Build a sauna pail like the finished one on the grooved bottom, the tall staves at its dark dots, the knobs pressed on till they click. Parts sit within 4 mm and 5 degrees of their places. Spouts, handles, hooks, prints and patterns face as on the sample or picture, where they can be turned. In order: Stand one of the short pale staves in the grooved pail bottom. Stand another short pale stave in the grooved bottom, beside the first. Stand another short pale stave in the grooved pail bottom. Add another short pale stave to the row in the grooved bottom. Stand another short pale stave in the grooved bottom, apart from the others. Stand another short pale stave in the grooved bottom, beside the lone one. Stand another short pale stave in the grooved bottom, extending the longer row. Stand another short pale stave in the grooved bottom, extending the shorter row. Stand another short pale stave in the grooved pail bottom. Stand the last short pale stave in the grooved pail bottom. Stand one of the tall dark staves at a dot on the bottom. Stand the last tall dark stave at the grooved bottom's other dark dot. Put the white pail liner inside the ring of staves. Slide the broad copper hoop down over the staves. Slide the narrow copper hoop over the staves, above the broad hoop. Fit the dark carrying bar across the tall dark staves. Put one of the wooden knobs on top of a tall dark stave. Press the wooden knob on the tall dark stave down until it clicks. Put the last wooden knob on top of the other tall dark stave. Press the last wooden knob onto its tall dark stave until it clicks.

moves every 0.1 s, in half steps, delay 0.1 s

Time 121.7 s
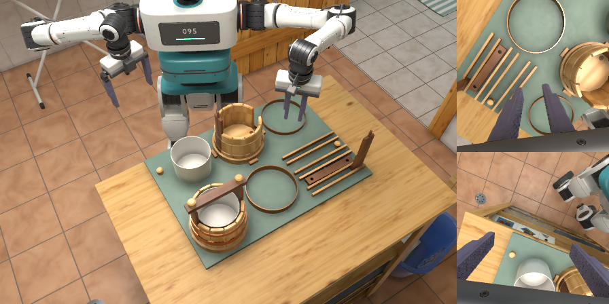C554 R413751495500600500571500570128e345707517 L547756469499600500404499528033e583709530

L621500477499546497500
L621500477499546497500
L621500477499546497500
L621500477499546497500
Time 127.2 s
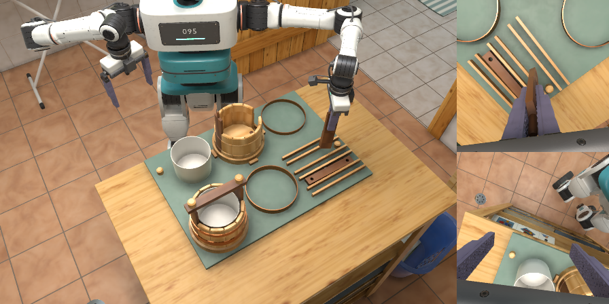C554 R413751495500600500571500570128e345707517 L574774476502600499507501600011e594722547

L391500561503560503500
L391500561501560503500
L393500561501560503500
L397500556504558501500e492478476
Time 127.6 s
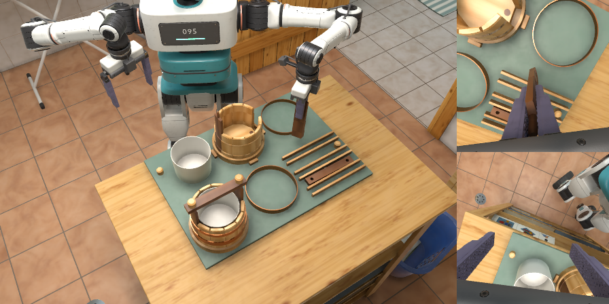C554 R413751495500600500571500570128e345707517 L550774490501600499550501586011e594723549

L405500553504554501500e485476465
L421498544501544503500e484484467
L439500533501534503500e487486472
L461502520501522503500
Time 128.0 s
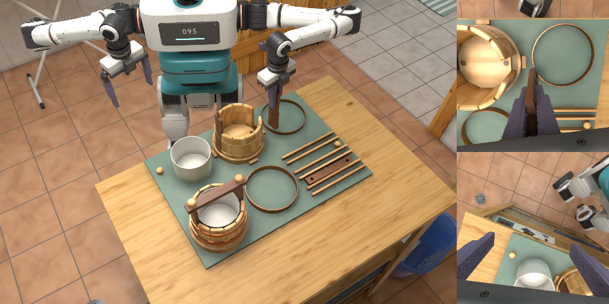C554 R413752495500600500571500570128e345707517 L530774501501600499580500560011e591719543

L474506508501512503500
L471510492
L464512481500502500500
L467516480
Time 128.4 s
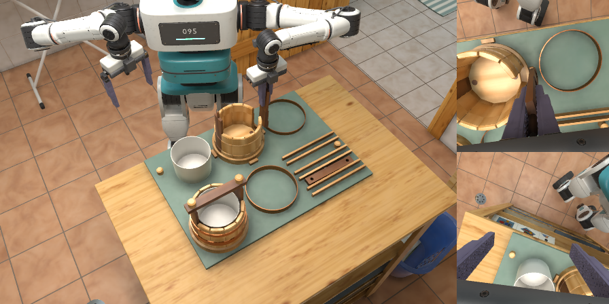C554 R413751495500600500571500570128e345707517 L522775503500600500586500550011e589717537

L474520484
L486524491
L497526497
L500524500
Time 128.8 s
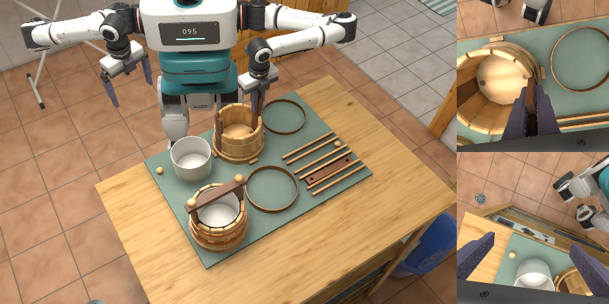C554 R413751495500600500571500570128e345707517 L517779500500600500587500550011e585717530

L500520500
L500512500
hold
hold
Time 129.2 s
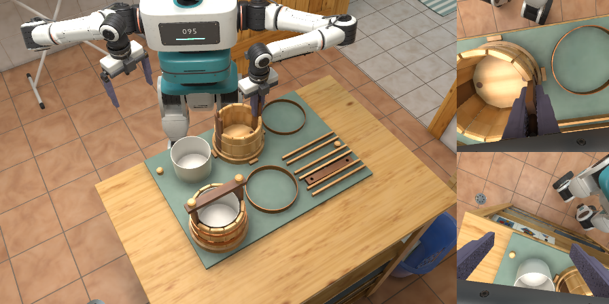C554 R413751495500600500571500570128e345707517 L517784500500600500587500550011e586719530

R500500500500494500500 L500500500500500500519
R500500500500484500500e501492504 L500498500
R502500501500468500500e500486506 L500488500
R501500503500452500500 L500472500
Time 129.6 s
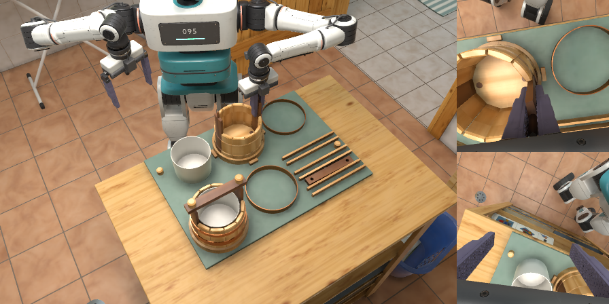C554 R413751495500600500567500574128e345706517 L517784500500600500587500550011e586719530

R503502503500434500500 L498446499
R503504503500420500500e501506496 L500424500
R502502505500412500500e499496504 L500408500e490460503
R502500505500408500500 L498406499500500500540
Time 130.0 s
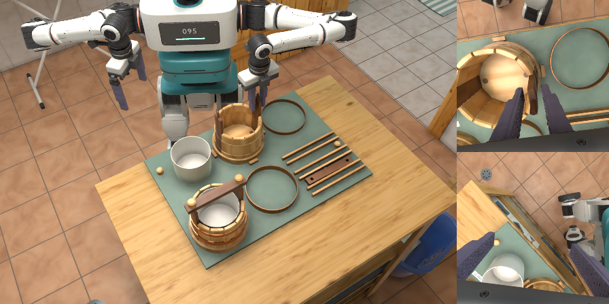C554 R414752495500600500532500595128e345707517 L517775500500600500587500550030e585715531

R502502505500406500500e501504496 L491426495500500500540
R503504503500406500500e499496502 L479454486502500501540
R503502503500406500500 L455478471503500499524
R503502503500406500500e501506496 L433494457
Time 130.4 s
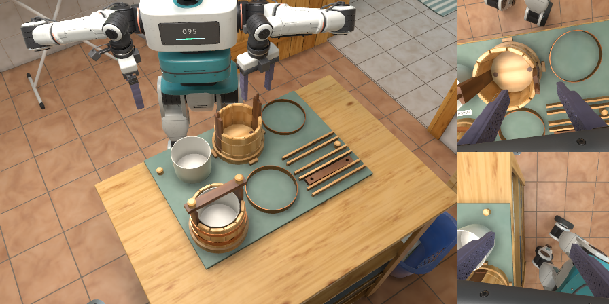C554 R414752497500600500454500589128e345706517 L515756498499600500587501550091e581707529

R501504503500406500500e499496504 L414502444
R501502504500408500500 L403502438
R502500505500410500500e499508496 L398500436e406478436
R503502503500414500500e499496502 L397502433e403482444
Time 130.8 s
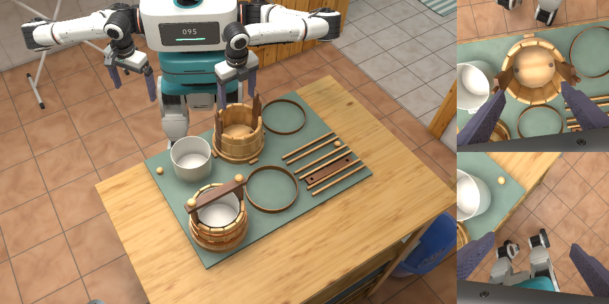C554 R415753498500600500407500536128e346707516 L497755487501600501587499550094e565702514

R501502503500428500500 L398502434
R501502503500444500500e500502500 L400500434
R502502501500462500500 L406500436497498501500
R502500501500478500500 L414504444
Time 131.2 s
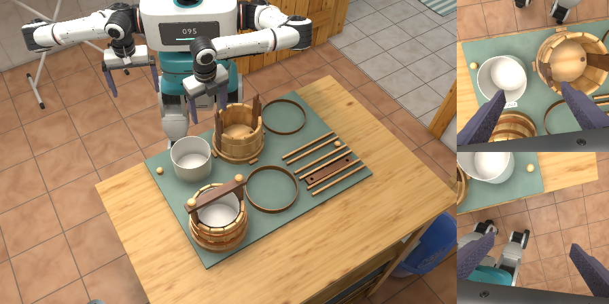C554 R415753498500600500402500481128e346707516 L474755472501600501586499550094e541699502

L436518458
L460536471
R500500500500500500500 L482564485
L496588494
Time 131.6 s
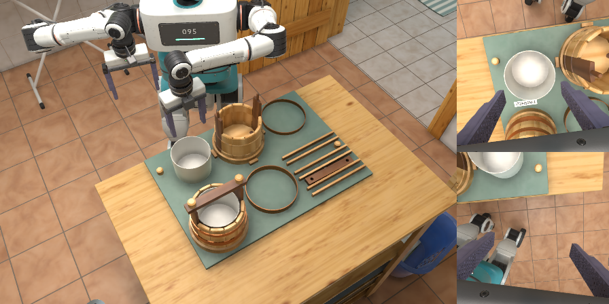C554 R415753498500600500404500471128e346708515 L459760463501600501586499551094e524702498

L501594498e515536488
L500584500
L500560500
L500536500
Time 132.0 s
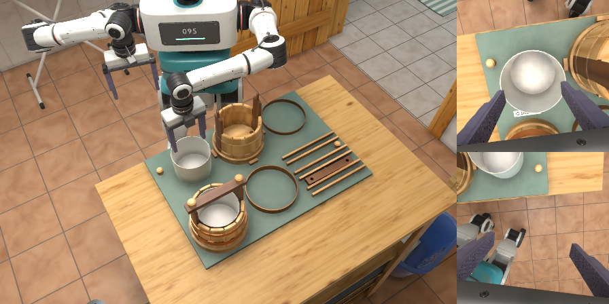C554 R415753498500600500404500471128e346708516 L459779462500600500586500551094e526710495

L500516500
hold
hold
hold
L500510500
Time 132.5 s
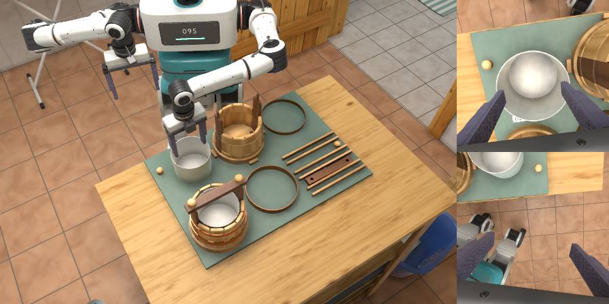C554 R415753498500600500404500471128e346708516 L459784462500600500586500551094e526713494

L500524500
L501538498
L501544498
L500538500
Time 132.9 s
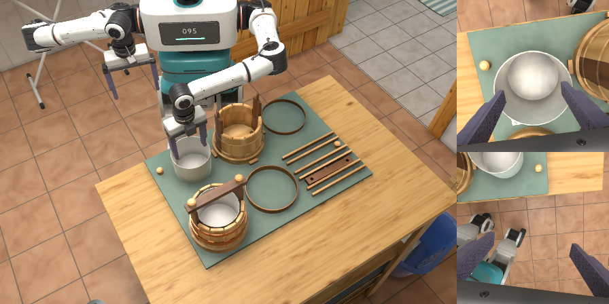C554 R415753498500600500404500471128e346708516 L459787462500600500586500551094e526715494

L499526502500500500512
L500514500
hold
hold
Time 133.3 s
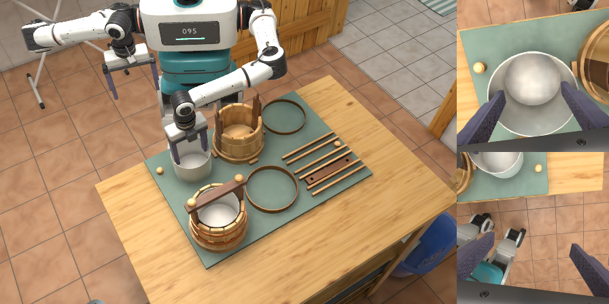C554 R415753498500600500404500471128e346708516 L459795462500600500586500551102e526718493

hold
L500492500
L500482500
L500470500
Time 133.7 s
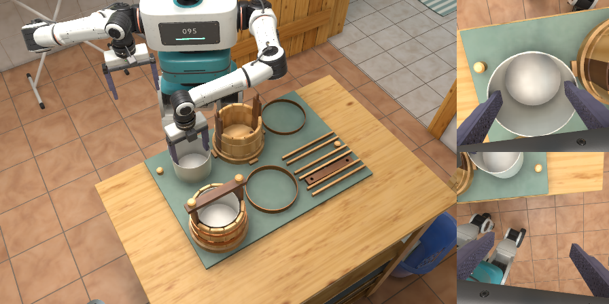C554 R415753498500600500404500471128e346708516 L459795462500600500586500551105e526718493

L500462500
L500468500
L500478500
L500488500
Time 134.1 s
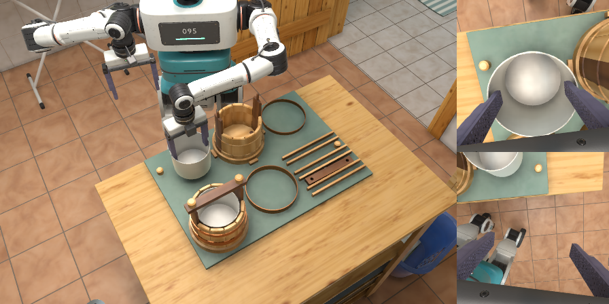C554 R415753498500600500404500471128e346708516 L459788462500600500586500551105e526715494

L500496500
hold
hold
L500488500
L500472500
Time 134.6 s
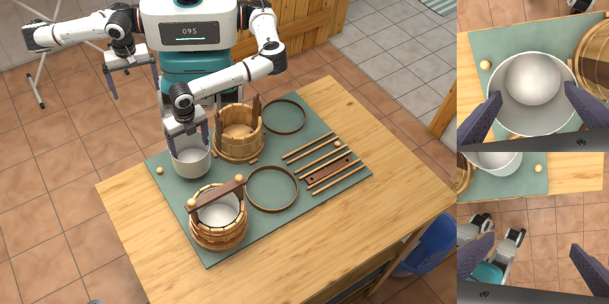C554 R415753498500600500404500471128e346708516 L459786462500600500586500551105e526714494

L500446500
L500422500
L500400500
L499386502e489444519
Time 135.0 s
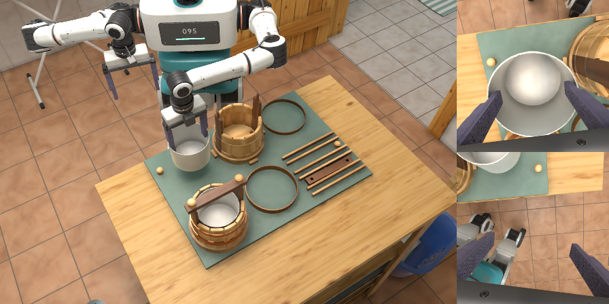C554 R415753498500600500404500471128e346708516 L459772462500600500586500551105e526709495

L503382503500502500500e487442523
L511384506500506500500
L527398518500512500500
L546414531500520500500
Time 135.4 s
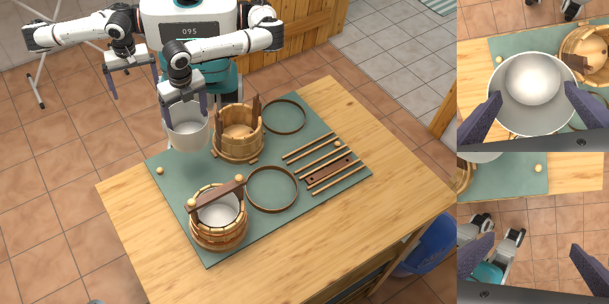C554 R415753498500600500404500471128e346708516 L461746463500600500588500548105e523697500

L571440545500530500500e571458534
L586466556500536500500e596466541
L594486564500540500500e605480546
L597498567500542500500e605496546
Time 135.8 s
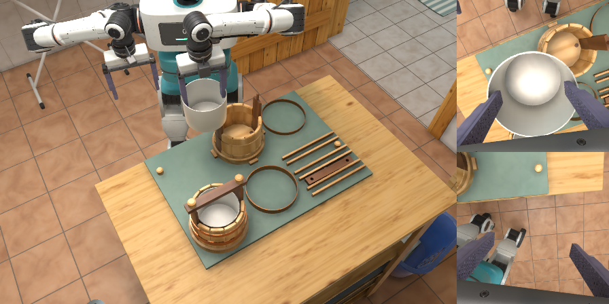C554 R415753498500600500404500471128e346708516 L477735474500600499597501526105e538689507

L592502563503540499500e596512541
L582504555503534499500e581512542
L564516542501526498500e562506541
L542530530501518498500e545512529
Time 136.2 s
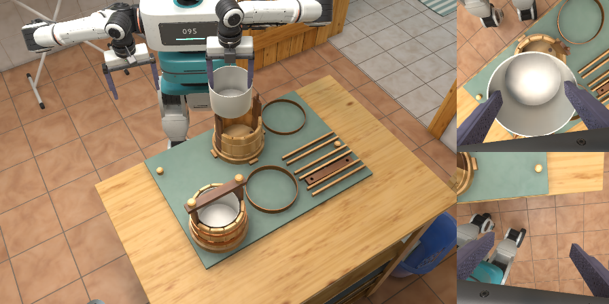C554 R416753498500600500404500471128e346708516 L496735487499600499600501497105e559690517

L522554514503510499500e531522509
R500500500 L508574503e520528497
L502582501e516532491
L500584500e514534490
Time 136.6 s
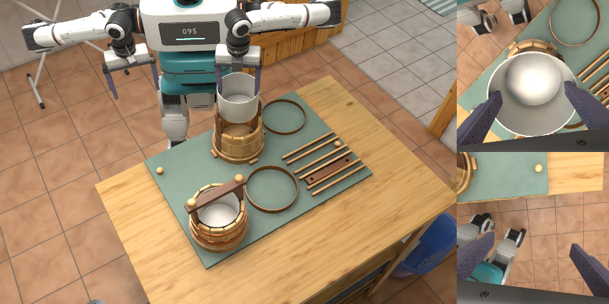C554 R415753498500600500404500471128e346708516 L500749490500600500600500491105e567694520

L499580502e510530491
L499576502
L500572500
L500572500
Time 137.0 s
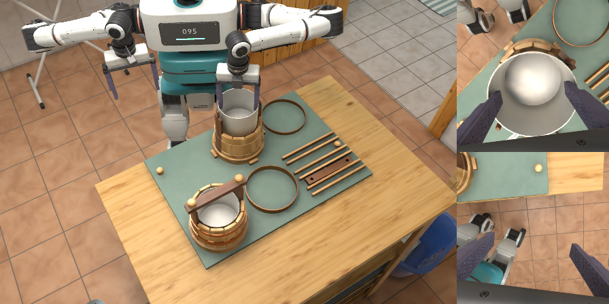C554 R415753498500600500404500471128e346708516 L500767490500600500600500491105e570701518

L500570500
L500568500
L500556500
L500542500
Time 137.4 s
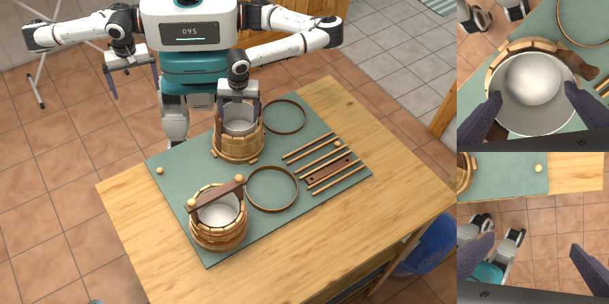C554 R415753498500600500404500471128e346708516 L500782490500600500600500491105e571709515

L500530500
L500520500
L500510500
L500502500
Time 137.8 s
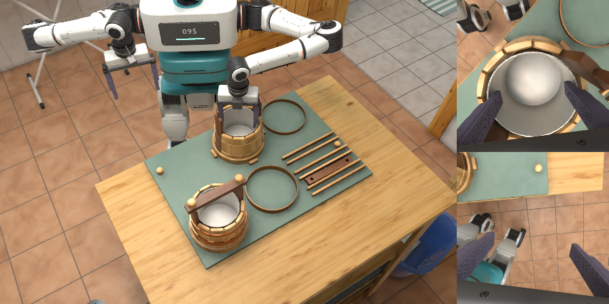C554 R415753498500600500404500471128e346708516 L500789490500600500600500491105e571712514

hold
hold
L500500500500502500490
hold
hold
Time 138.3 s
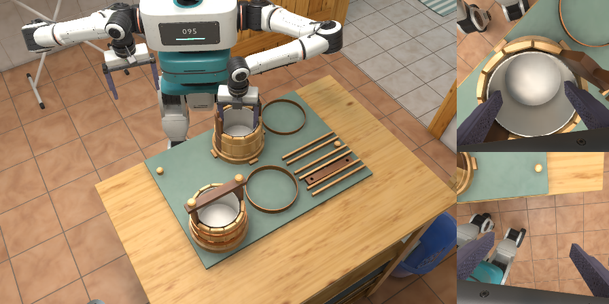C554 R415753498500600500404500471128e346708516 L500789490500600500600500490105e571712514

hold
hold
hold
L500494500
L500482500
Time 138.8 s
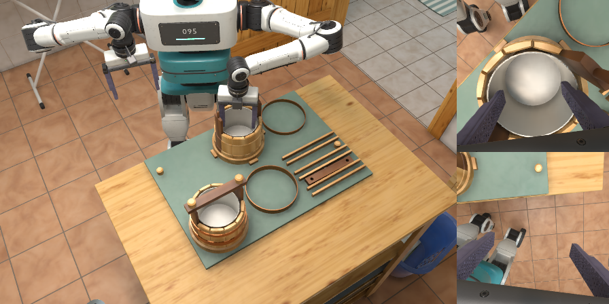C554 R415753498500600500404500471128e346708516 L500789490500600500600500490095e571712514

L503466497500496500500
L506450494500492500500
L514454486500482500460
L525472477500468500460
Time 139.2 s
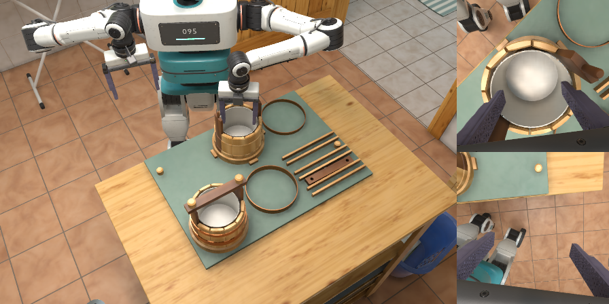C554 R415753498500600500404500471128e346708516 L501781489500600500600500493095e571710515

L538488465500454500460
L551496452500440500500
L561500443500426500460e517500519
L567502437500416500460e514498515
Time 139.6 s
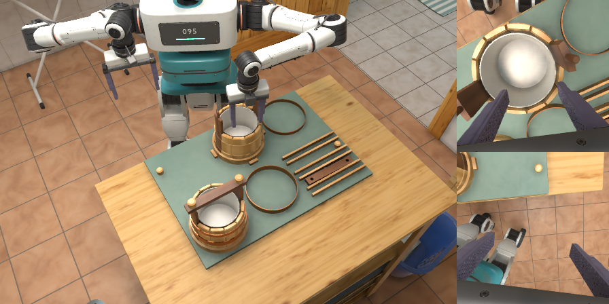C554 R415753498500600500404500471128e346708516 L509777482500600500596500527072e575710519

L568500435500414500471e509502510
L567500437499418497500e505504504
L560508445499428497500e502504501
L549520454498440499500
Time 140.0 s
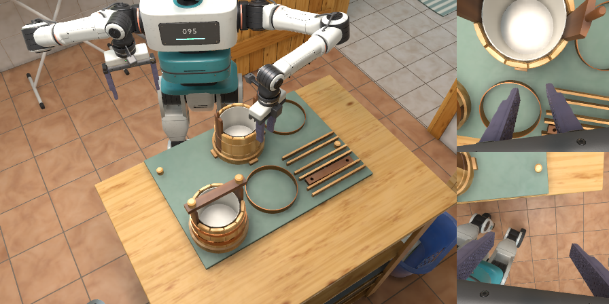C554 R416753498500600500404500471128e346708516 L524777468500600501560500580034e577710521

L536542466498456499500
L523570478498472499500
L513586488498484499500
L506588496
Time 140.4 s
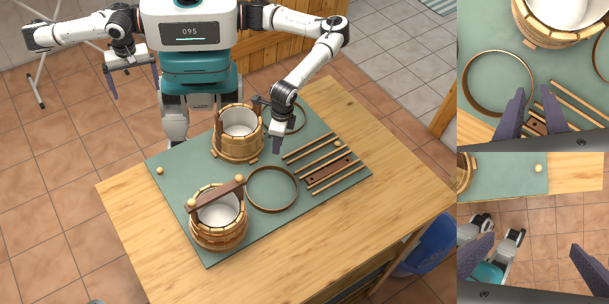C554 R415753498500600500404500471128e346708516 L532784460500600500530500595026e577714520

L501572498
L498548499500500500500
L497524501e497500497
L500508500e501496503
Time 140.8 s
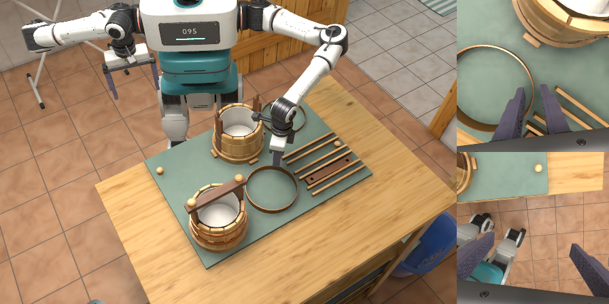C554 R415753498500600500404500471128e346708516 L533803459500600501525500597026e577720518

hold
hold
hold
L500512500
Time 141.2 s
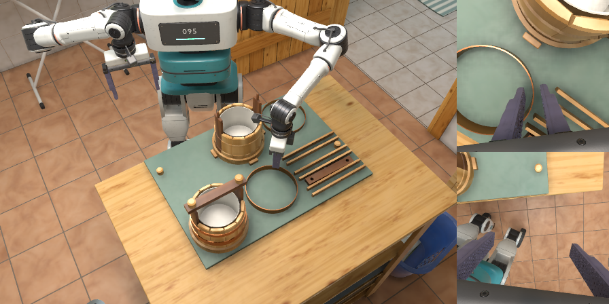C554 R416753498500600500404500471128e346708516 L533804459500600500525500597026e577720518

L500524500
L500534500
L500540500
L498536499
